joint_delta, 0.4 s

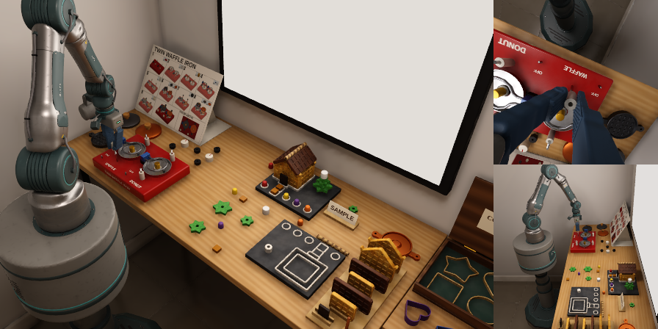R joints -42 27 128 2 25 28, 336 280 118, -1 1 -100, -21 98 1, 15. Torso joints 271. Base. Camera -216 -1058 1139, 52 57 -63, 74 -67 0

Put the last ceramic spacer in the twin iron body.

R499512510493466502492 B500500500
